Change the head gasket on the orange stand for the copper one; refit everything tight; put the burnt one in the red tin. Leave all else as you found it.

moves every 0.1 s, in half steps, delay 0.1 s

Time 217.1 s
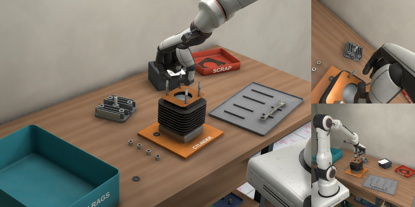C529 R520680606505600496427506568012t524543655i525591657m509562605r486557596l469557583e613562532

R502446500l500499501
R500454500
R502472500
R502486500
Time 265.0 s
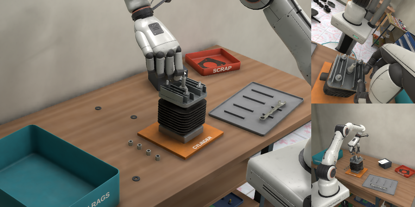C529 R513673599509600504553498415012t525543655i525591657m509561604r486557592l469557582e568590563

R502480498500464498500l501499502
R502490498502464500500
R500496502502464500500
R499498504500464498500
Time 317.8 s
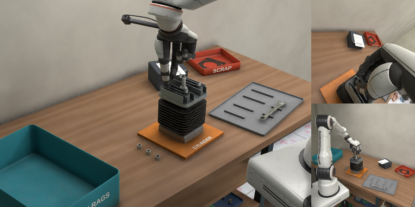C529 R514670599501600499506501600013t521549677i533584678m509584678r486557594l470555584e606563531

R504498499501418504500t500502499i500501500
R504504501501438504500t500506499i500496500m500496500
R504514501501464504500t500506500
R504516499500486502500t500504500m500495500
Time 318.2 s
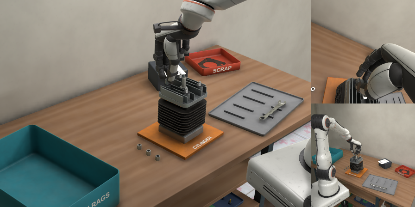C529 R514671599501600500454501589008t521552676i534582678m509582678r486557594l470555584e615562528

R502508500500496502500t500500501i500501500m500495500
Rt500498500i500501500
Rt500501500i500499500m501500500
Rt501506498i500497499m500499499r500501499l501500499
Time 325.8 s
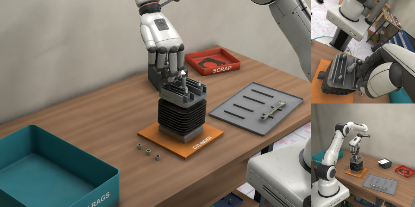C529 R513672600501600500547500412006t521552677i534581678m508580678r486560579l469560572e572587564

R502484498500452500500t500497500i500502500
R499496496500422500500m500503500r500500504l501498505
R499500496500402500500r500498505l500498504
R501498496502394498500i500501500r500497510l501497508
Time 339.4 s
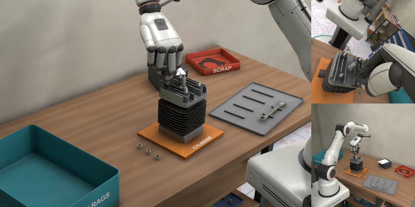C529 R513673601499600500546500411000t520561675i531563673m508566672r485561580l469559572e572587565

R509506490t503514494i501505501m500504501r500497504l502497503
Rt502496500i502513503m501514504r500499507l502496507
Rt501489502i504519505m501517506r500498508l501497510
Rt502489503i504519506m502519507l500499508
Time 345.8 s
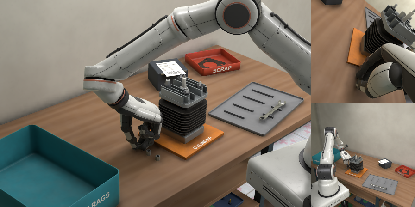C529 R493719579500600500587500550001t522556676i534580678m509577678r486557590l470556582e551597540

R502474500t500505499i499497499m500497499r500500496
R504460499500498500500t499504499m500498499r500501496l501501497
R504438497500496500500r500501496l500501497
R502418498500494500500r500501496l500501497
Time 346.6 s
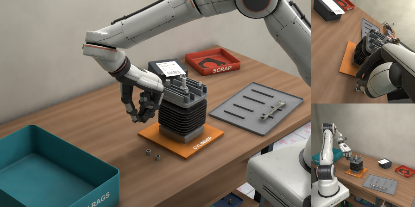C529 R493691579499600500583501555001t522556676i533580678m508577677r486558581l469559574e561586538

R506396501502494498500
R511404504500494500500m500496498r500502498
R526420510500492500500
R544436519500492498500
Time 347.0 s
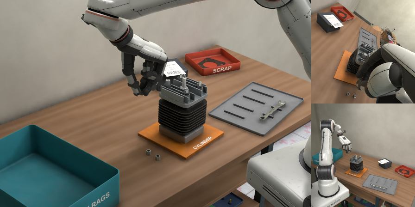C529 R495668580499600500580501561001t522556676i533580678m508577677r486561579l469560572e571577535

R565458528500494498500
R583474535500494500500
R594490539502494500500
R600496542502492498500
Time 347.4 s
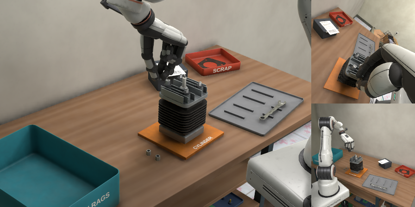C529 R512662587499600500576501565001t522556676i533580678m508577677r486561579l469560572e586569535

R598500542502492498500
R594502541502494498500
R581510535502494498500
R565516528502494498500
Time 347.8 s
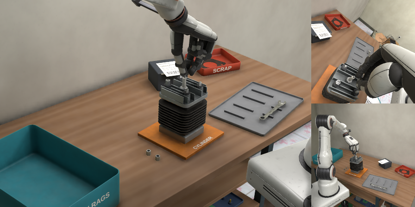C529 R529663595499600499573501569001t522556676i533580678m508577677r486561579l469560572e599565533

R543518517502494498500
R526520512
R515518506502498500500
R506512501
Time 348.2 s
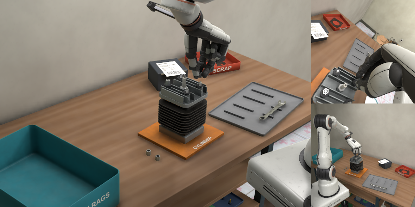C529 R538667598500600500570501571001t522556676i533580678m508577677r486561579l469560572e606563532

R502504500
R502500500500500498500
R502500500t499507498i499495498m500497499
hold
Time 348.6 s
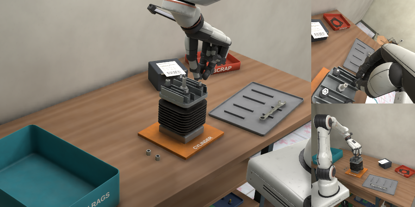C529 R538668598500600500570500572001t522556676i533580678m508577677r486561579l469560572e605563532

hold
hold
R502500500t499504499i499497499m500498499
R502502500r499500500
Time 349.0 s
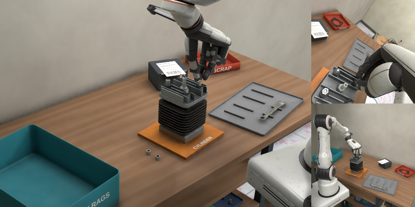C529 R538668598500600500570500572001t521556676i533579677m509577678r486561579l469560572e605563532

R504506499t501505499i500498500m500497499
R504508497t501506498
R504510497
R502510500t500506498i499496498m500496498
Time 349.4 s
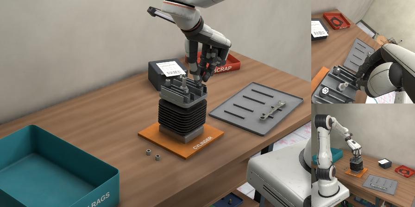C529 R538670598500600500570500572001t522556676i534580678m509577678r485561579l469560572e605563532

R502508502
R502508500
R502506500
R502504500
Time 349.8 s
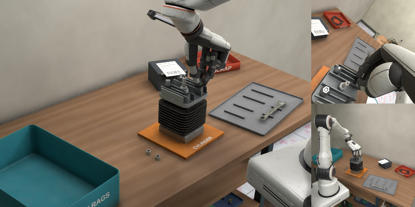C529 R538672598500600500570500572001t522556676i534580677m509577678r485561579l469560572e604564533

hold
Rt500507498i499496499
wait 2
R501500504500512502500t500509498i499495499
R501500506500530502500t500509497m500495498
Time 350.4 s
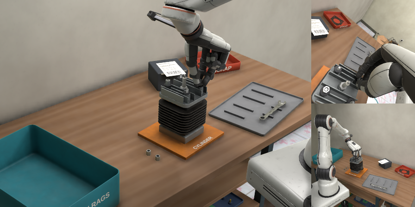C529 R538673598500600500571500571001t522556676i534579678m509577678r485561579l469560572e604564533

R499500506500556500500t500510497
R499500504498578500500t501511496
R499502506498594500500
R501502506498606500500
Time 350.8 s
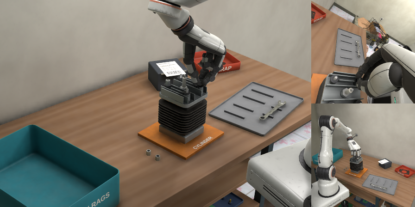C529 R538672598499600501597501523001t521556676i534578678m509577678r485561579l469560572e591568541

R501502506498610500500
R503502506498608500500
R503502506498610500500
R505500505496606503500t501507498i499497499m500496499
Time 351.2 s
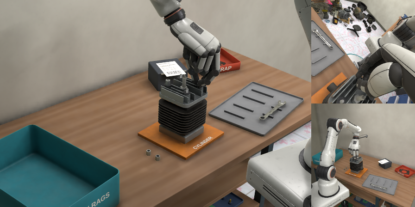C529 R538673599501600501583500444001t521556676i534579678m509577678r485561579l469560572e584574553

R505500505496602503500t500502499i500499499m500499499
R505500505498588502500t500499500i500501500m500501500
R505496503500550502500t500498500i500501500m500501500
R504492501t500498500i500501500m500501500
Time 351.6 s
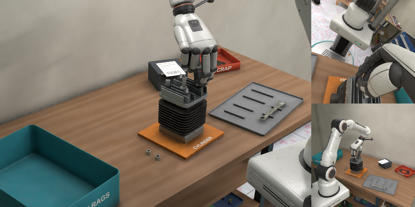C529 R538672599501600500536500407003t521555676i534581678m509579678r485561579l469560572e588575558

R502490500501500504500t500497500i500502500m500502500
R502488500500492502500t500497500i499503500m500503499
R502490500500462500500t500497500i499503499m500503499
R502494498500430500500i500502500
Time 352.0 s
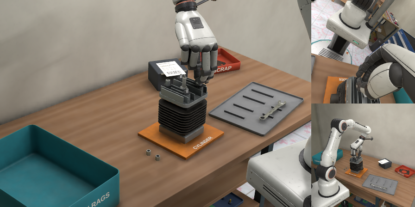C529 R538671600500600500541500409009t521552676i534583678m509582678r485561579l469560572e589574558

R501498496500408500500i501500500m500502500r500499501l500499501
R499498496502396500500t500499500i500499500r501498506l500498505
R499496494502390498500r501498505l500498504
R501496494504392497500t500498501r501498509l501498507
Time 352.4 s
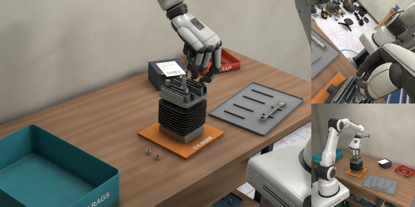C529 R537670599498600499594501466012t521550676i534584678m509584678r486559584l468558576e586573550

R503496495504390497500l500500505
R503498495504392497500r499500505
R503498495502390500500r499500503l501500502
R503498495502390500500r499500503l501500502
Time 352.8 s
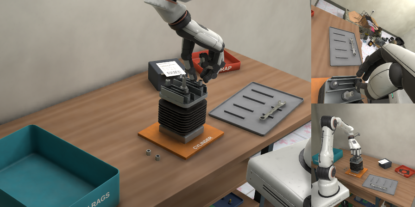C529 R538670599500600499593501536014t521549677i534584678m509584678r486558590l468557581e592568540

R506496497502390500500r500500503
R504498497502390502500r500500502l500499502
R504500497502396502500
R506500497502400502500l501499501
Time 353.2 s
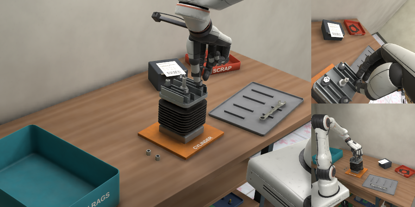C529 R538670598500600499537501593014t521549677i534584678m509584678r486558593l469556583e612562529

R506500499503410504500l501499501
R506500499503418504500
R504502499503438504500t501506500i500496500m500495500
R504508501503466504500
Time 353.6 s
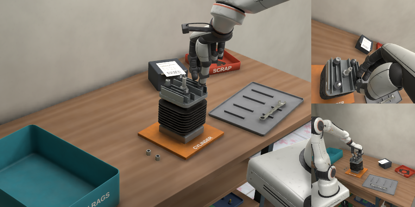C529 R538671598501600499469501595012t521550677i534583678m509583678r486557594l470555585e632563518

R502510502502484502500t500506500m500495500
R502506500500496502500t500500499i500496500m500495500
Ri500496500m500495500
Rt500500499i500496500m500501500
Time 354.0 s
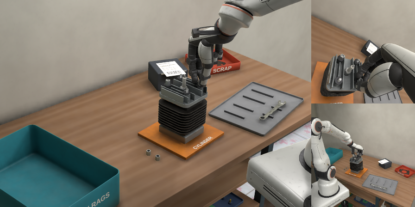C529 R539673598500600500462500593005t521552677i534579678m509578678r486557594l470555585e633563517

Ri500495500
Rt500504499i499500500m500498499
Rt501508498i499498499m500494498r500500497l500501497
R500502502t501508498r500500496l501501496
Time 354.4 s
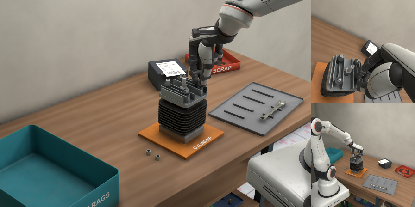C529 R539673598500600500462500593004t521552676i534576678m509578678r486557594l470555585e633563517

Ri499497498r500500496
Rt501508498r500500496l501501496
Rt501509498r500500496
Rt501510497m499495498r500501496l501501497
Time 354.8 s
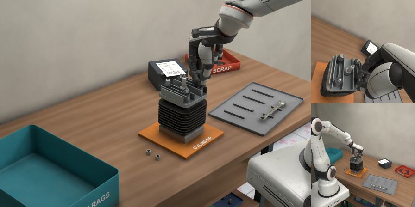C529 R538673598500600500462500593002t521552676i533576677m509576678r486557588l470557579e632563517

R502500500500502500500t501511497i499497499r500501496l500501497
R500502500500522500500r500501496l500501497
R500502500498544500500i499496499r500501496l500501497
R498502500498568500500r500501496l500501497
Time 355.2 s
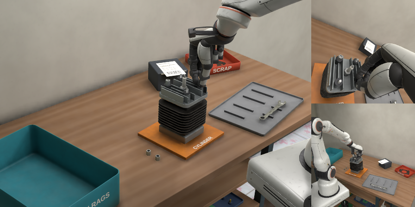C529 R539673598499600500478500597001t521553676i533577677m508576677r486558583l469558575e630563519

R498502500500588500500
R496502501500600498500r499502498l500501498
R496502503498602498500
R496504503498606498500
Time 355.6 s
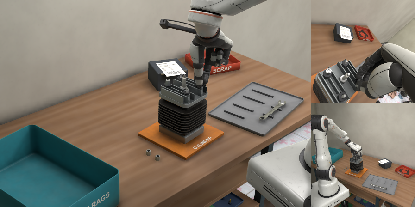C529 R538673598498600501547500588001t521553676i533576677m508576678r486560580l469560572e613562529

R496504503498606498500
R496504503496606499500
R499504504496606499500
R499504504496606499500
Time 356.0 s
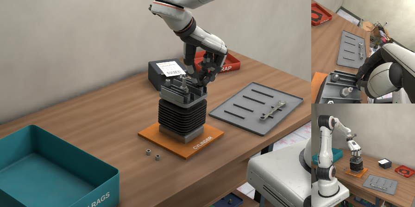C529 R538673598499600501593501538001t521554676i533576678m508577678r486560580l469560572e597566537

R499504504496604501500
R501504504498604500500
R501504504498606500500t500508497m500493497r500501499
R501504504496606503500
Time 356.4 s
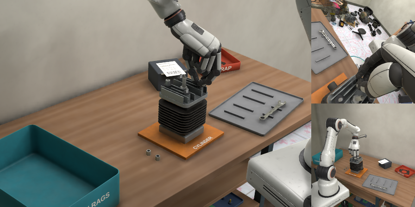C529 R538673599500600501592500460001t521555676i533577678m508577678r486560580l469560572e585573549

R503502504496602503500t500506498m500494498
R503502504498590502500t500502499i500498499m500498499
R503502504499566504500t500499500i499500500m500501500r500499500
R503498504499536504500i500501500m500501500
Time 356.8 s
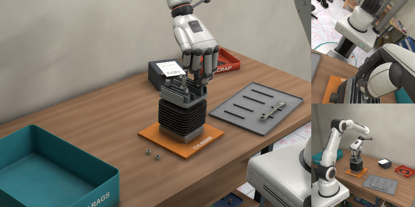C529 R538673599501600500541500409002t521555676i534578678m509578678r486561579l469560572e588575558

R500494502t500498500i500502500m500502500
R500490500500500502500t500497501i500502500m500502500
R502488500500496502500t500496500i499503499m500503499
R502488500500470502500t500498500
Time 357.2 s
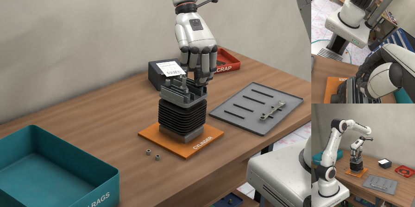C529 R538672599500600500536500407007t521552676i534581678m509581678r486560580l469560572e589574558

R500494498500436500500
R499498496502412500500
R499498496502396500500m500502500r500499502l500499502
R501496496502392498500t500499501i501501501r500500504
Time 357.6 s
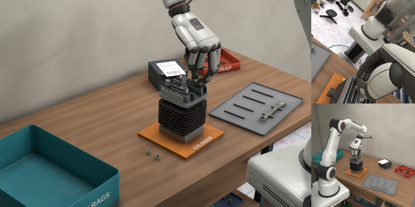C529 R538671599498600500583501444010t521551676i533583677m509583677r486560580l469559572e585574553

R501496494504390497500r500500504
R501496496504390497500r500499505l502496504
R503496495504390497500t500499500r500500505l502497505
R503498495502392500500r500500505l501499504
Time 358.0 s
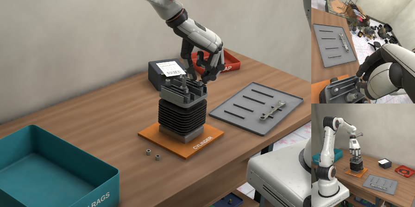C529 R537671599499600500599501513013t521550677i534584678m509584678r486559585l469556576e589570544

R503498495502392500500r499501505l500500503
R506498497504390499500r500500503l500500502
R506498497502392500500r500500503l500500502
R506498497502394502500r500499502l501500502
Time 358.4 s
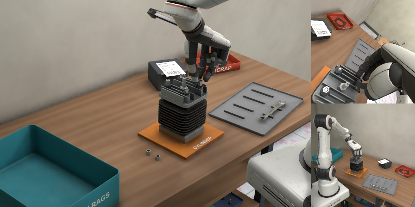C529 R538671598500600499550501587013t521549676i534584678m509584678r486559591l469556581e611562530

R504500497502398502500l501500502
R506500497502406502500r500499502l501500503
R506500499503418504500
R504502501503432504500t500504500i500495500m500496500r500499501l500500502
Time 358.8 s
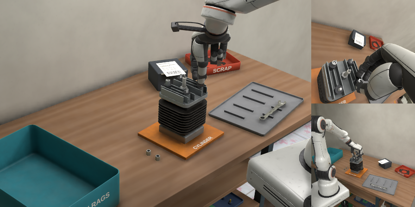C529 R538671598501600499482501598013t521549676i534584678m509584678r486558593l470556584e629562520

R504508501503458504500i500494500
R502510500501482504500t500505500i500494499m500496500
R502506500500494502500t500499500i500494499m500496500
R502502502i500495500m500496500
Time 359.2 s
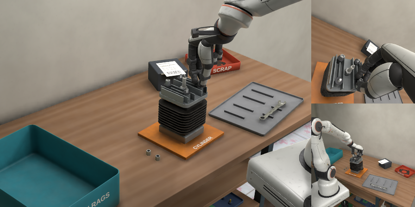C529 R538673598500600500462500593005t521552677i534577678m509580678r486557594l469556584e632563517

Rm500496500
Rt501502500i499500500m501500500
R502500500500508500500t501507498i499500499m500500499r500500499l501500499
R502502498498528500500t501510497i499498498m500498498r500500496l501501496
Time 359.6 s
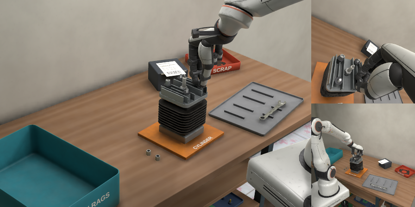C529 R538673598500600500463500593004t521551677i534575678m509578678r486557594l469556584e632563517

R500502500498552500500
R498500500500576500500t501508498i499495499m500496499r500500496l501501496
R498500500500592498500t501509498i499495499m500496499r500500496l501501497
R496500503500598498500m500496498r500500496l501501497
